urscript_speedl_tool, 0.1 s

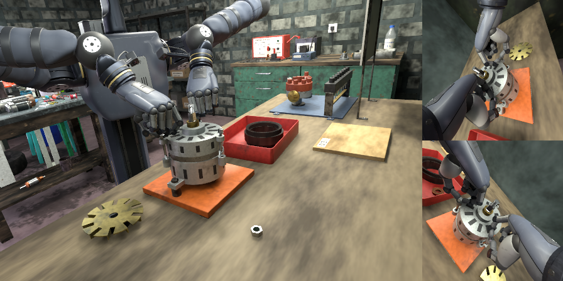R -128 204 540, 0 100 0, 96 0 -27, 0, tips 16 37 105, 27 55 108, 7 44 65, -10 41 58, -21 40 53. L -49 204 646, 0 100 1, 3 -1 100, 0, tips 17 -36 106, 18 -57 108, 6 -44 65, -10 -41 58, -21 -40 53. Camera 345, -3 37 93, 100 9 0

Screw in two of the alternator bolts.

speedl(in_tool([-0.002, -0.009, 0.000, 0.03, 0.02, 1.37]), a=5) # right
rq_move(255) # right
set_thumb([0.000, 0.000, 0.000]) # right
set_index([0.000, 0.000, 0.000]) # right
set_middle([0.000, 0.000, 0.000]) # right
set_ring([0.000, 0.000, 0.000]) # right
set_little([0.000, 0.000, 0.000]) # right
speedl(in_tool([0.001, 0.004, 0.000, 0.07, 0.05, 1.36]), a=5) # left
rq_move(254) # left
set_thumb([0.000, 0.000, 0.000]) # left
set_index([0.000, 0.000, 0.000]) # left
set_middle([0.000, 0.000, 0.000]) # left
set_ring([0.000, 0.000, 0.000]) # left
set_little([0.000, 0.000, 0.000]) # left
